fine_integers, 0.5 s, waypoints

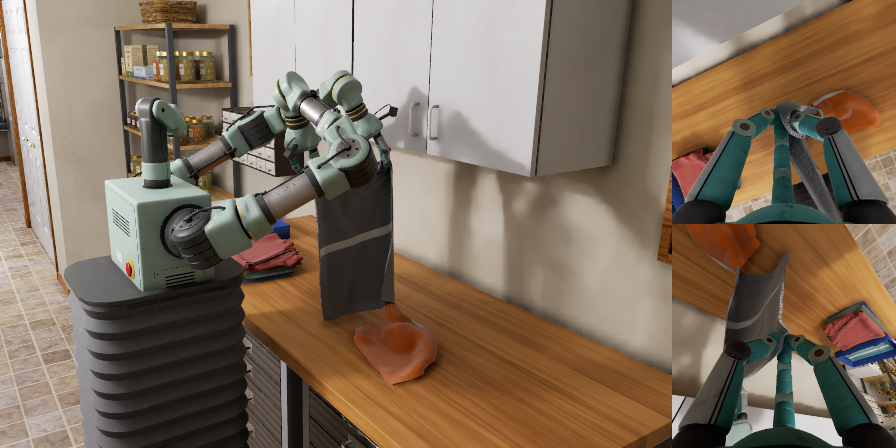R 409 -70 431, 34 16 -93, -16 98 11, 0, tips 0 -10 148, 3 3 149, -7 5 148. L 645 -64 441, 48 -13 -87, 5 -98 18, 0, tips 0 9 148, 7 -4 149, -3 -6 147. Base. Camera -417 -1452 765, 53 80 -28, 84 -55 1
40920,-6985,43087,-1905,27720,1901,0,0,-1004,14789,333,342,14861,-680,451,14802,64506,-6434,44138,28890,1327,7258,0,0,917,14799,683,-438,14863,-328,-567,14716,0,0,0

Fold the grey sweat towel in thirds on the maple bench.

39821,-12113,43842,-876,28181,1287,3176,0,1539,13194,-2663,-1514,12207,2217,-1295,12353,62919,-9305,45031,28763,314,7438,3079,0,-1653,13230,-2405,1351,12356,2255,1353,12390,5,8,3
